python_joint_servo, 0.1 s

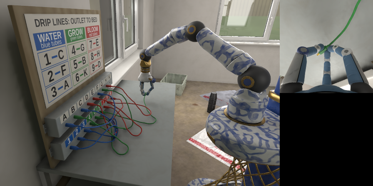R joints 64 55 17 71 -17 57 -37, 401 -468 54, 0 1 -100, 99 -13 0, 7, tips 0 -16 146, 8 8 145, -5 6 143. Torso joints 513. Base. Camera 632 582 529, -17 -90 -40, -98 18 0
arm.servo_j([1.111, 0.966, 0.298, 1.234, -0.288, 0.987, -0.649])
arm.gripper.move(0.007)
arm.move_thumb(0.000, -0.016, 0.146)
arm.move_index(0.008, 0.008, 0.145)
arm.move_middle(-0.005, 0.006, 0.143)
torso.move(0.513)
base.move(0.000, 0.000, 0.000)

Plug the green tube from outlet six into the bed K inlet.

arm.servo_j([1.116, 0.926, 0.325, 1.261, -0.295, 1.000, -0.716])
arm.gripper.move(0.000)
arm.move_thumb(0.000, 0.000, 0.138)
arm.move_index(-0.006, -0.004, 0.135)
arm.move_middle(0.004, -0.002, 0.136)
